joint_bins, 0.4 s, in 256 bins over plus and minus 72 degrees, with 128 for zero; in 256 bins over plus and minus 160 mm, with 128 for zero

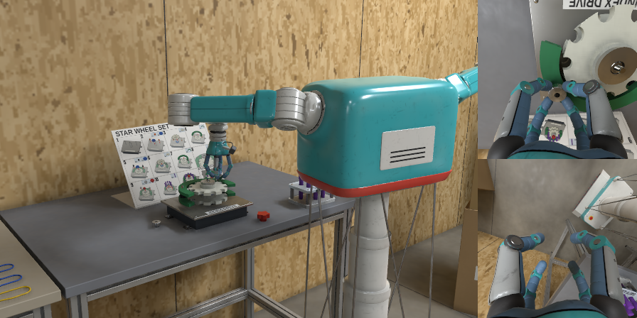R joints 52 102 -69 137 85 -67 -29, 281 -402 1002, 0 -1 -100, 20 98 -1, 56, tips 0 -35 123, 34 0 123, 0 35 123, -34 0 123. L joints 70 61 -76 97 -94 78 -164, 472 292 975, -1 1 -100, -83 56 1, 25, tips 0 20 122, 20 0 123, 0 -19 123, -19 0 122. Torso joints 540. Base. Camera -1125 1016 1494, 86 -44 -25, -45 -89 0

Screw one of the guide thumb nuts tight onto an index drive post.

128 128 128 128 128 128 128 112 128 128 128 128 128 128 128 128 128 128 128 128 130 134 131 131 132 132 147 66 128 131 128 132 128 128 128 123 128 124 128 128 128 128 128 128
